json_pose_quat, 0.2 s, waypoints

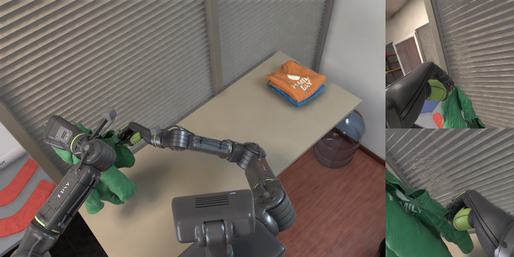R 577 -15 312, 31 88 -35, 95 -26 19, 0, tips 16 47 121, 22 57 125, 3 55 124, -13 51 121, -27 53 109. L 563 101 541, 73 -11 -67, -63 -49 -61, 0, tips 17 -47 122, 18 -59 126, 4 -52 124, -13 -50 122, -28 -52 109. Base. Camera -203 141 1290, 52 -31 -79, -63 -77 -12
{"right": {"position": [0.577, -0.015, 0.312], "rotation": [0.282, -0.619, -0.541, -0.495], "gripper": 0.000, "thumb": [0.016, 0.047, 0.121], "index": [0.022, 0.057, 0.125], "middle": [0.003, 0.055, 0.124], "ring": [-0.013, 0.051, 0.121], "little": [-0.027, 0.053, 0.109]}, "left": {"position": [0.563, 0.101, 0.541], "rotation": [0.159, -0.778, 0.478, -0.374], "gripper": 0.000, "thumb": [0.017, -0.047, 0.122], "index": [0.018, -0.059, 0.126], "middle": [0.004, -0.052, 0.124], "ring": [-0.013, -0.050, 0.122], "little": [-0.028, -0.052, 0.109]}, "base": [0.000, 0.000, 0.000]}

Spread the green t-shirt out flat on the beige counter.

{"right": {"position": [0.583, -0.035, 0.327], "rotation": [0.234, -0.621, -0.569, -0.485], "thumb": [0.019, 0.065, 0.112], "index": [0.020, 0.040, 0.118], "middle": [0.004, 0.050, 0.122], "ring": [-0.013, 0.052, 0.121]}, "left": {"position": [0.570, 0.111, 0.538], "rotation": [0.156, -0.759, 0.506, -0.378], "thumb": [0.018, -0.068, 0.111], "index": [0.020, -0.041, 0.119], "middle": [0.004, -0.047, 0.122], "ring": [-0.013, -0.051, 0.122]}}
